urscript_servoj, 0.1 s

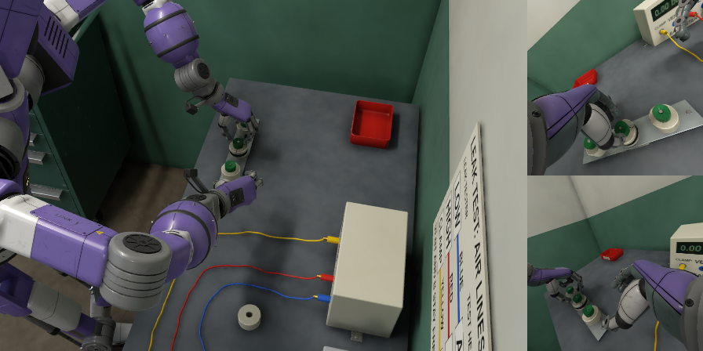R joints 112 32 -127 106 160 19 -6, 480 57 934, -14 76 -64, 98 18 0, 57, tips 15 11 124, 24 83 126, 6 83 125, -10 40 67. L joints -48 130 28 111 -154 30 -81, 496 256 877, 0 0 -100, -99 12 0, 32, tips 15 -24 124, 24 -71 125, 6 -71 125, -10 -40 66. Torso joints 467. Base. Camera 489 -759 1937, 5 64 -77, 100 -7 0
servoj([1.9567, 0.5580, -2.2228, 1.8570, 2.7985, 0.3333, -0.1101]) # right
rq_move(102) # right
set_thumb([0.015, 0.011, 0.124]) # right
set_index([0.024, 0.083, 0.126]) # right
set_middle([0.006, 0.083, 0.125]) # right
set_ring([-0.010, 0.040, 0.067]) # right
servoj([-0.8324, 2.2632, 0.4840, 1.9327, -2.6935, 0.5292, -1.4154]) # left
rq_move(170) # left
set_thumb([0.015, -0.024, 0.124]) # left
set_index([0.024, -0.071, 0.125]) # left
set_middle([0.006, -0.071, 0.125]) # left
set_ring([-0.010, -0.040, 0.066]) # left
set_torso([0.467])
set_base([0.000, 0.000, 0.0000])

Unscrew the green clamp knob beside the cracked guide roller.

rq_move(101) # right
set_thumb([0.015, 0.010, 0.124]) # right
set_middle([0.006, 0.084, 0.125]) # right
servoj([-0.9048, 2.2651, 0.5186, 1.8911, -2.7454, 0.5189, -1.3939]) # left
rq_move(162) # left
set_thumb([0.015, -0.021, 0.125]) # left
set_index([0.024, -0.071, 0.126]) # left
set_middle([0.006, -0.072, 0.126]) # left
set_ring([-0.010, -0.040, 0.067]) # left
